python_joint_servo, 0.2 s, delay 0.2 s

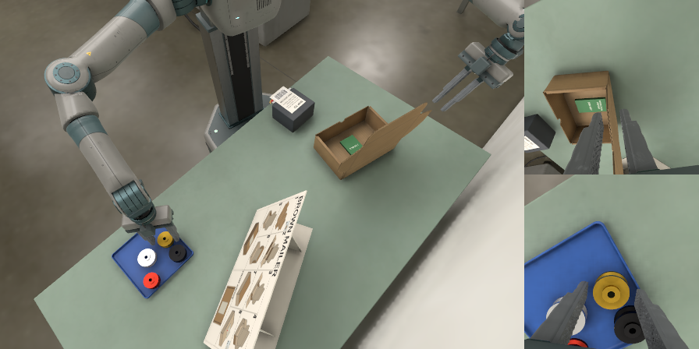R joints 95 66 -118 73 96 -63 29, 617 -634 31, 9 -4 -99, 38 92 0, 65. L joints 97 31 -97 43 125 -92 -76, 767 275 234, -10 -47 -88, 99 0 -12, 24. Torso joints 692. Base. Camera 1050 -484 1000, -42 21 -88, 52 85 -5
right.servo_j([1.660, 1.154, -2.054, 1.280, 1.678, -1.103, 0.502])
right.gripper.move(0.065)
left.servo_j([1.690, 0.543, -1.688, 0.750, 2.180, -1.604, -1.322])
left.gripper.move(0.024)
torso.move(0.692)
base.move(0.000, 0.000, 0.000)

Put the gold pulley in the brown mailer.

right.servo_j([1.660, 1.152, -2.066, 1.279, 1.682, -1.090, 0.502])
left.servo_j([1.690, 0.543, -1.688, 0.750, 2.181, -1.605, -1.321])
